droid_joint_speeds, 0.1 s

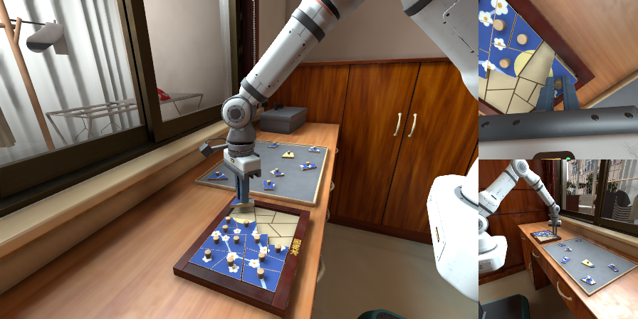R joints -21 40 99 0 41 -41, 581 199 55, -1 0 -100, 88 -47 -1, 11. Torso joints 485. Camera 289 633 369, 53 -76 -37, -83 -56 -3

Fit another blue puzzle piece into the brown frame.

[0.00, 0.00, 0.03, 0.00, -0.02, 0.00, 1.00, 0.000]
